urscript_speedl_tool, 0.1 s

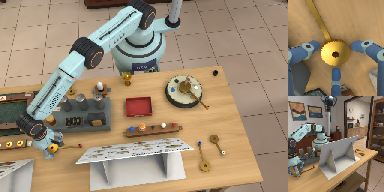R -430 1107 404, 0 100 0, -77 0 -64, 61, tips 0 -39 146, 33 19 147, -33 19 146. Base. Camera 1128, 0 85 52, 100 0 0

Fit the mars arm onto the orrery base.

speedl(in_tool([-0.002, 0.001, 0.021, 0.00, 0.00, 0.00]), a=5)
rq_move(144)
set_thumb([0.000, -0.027, 0.009])
set_index([0.036, 0.020, 0.006])
set_middle([-0.036, 0.013, 0.006])
set_base([0.000, 0.000, 0.00])
